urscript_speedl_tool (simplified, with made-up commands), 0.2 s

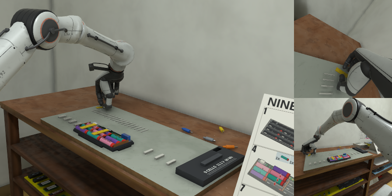R -168 423 1290, 0 100 0, -43 0 90, 11, tips 24 44 155, 25 90 157, 9 62 105, -14 57 94, -30 56 85. Base. Camera 437, 1 28 96, 100 -5 0

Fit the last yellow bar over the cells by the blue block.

speedl(in_tool([0.002, -0.002, 0.016, 0.00, 0.00, 0.00]), a=5)
rq_move(235)
set_thumb([0.000, 0.000, 0.000])
set_index([0.000, 0.000, 0.000])
set_middle([0.000, 0.000, 0.000])
set_ring([0.000, 0.000, 0.000])
set_little([0.000, 0.000, 0.000])
set_base([0.000, 0.000, 0.00])
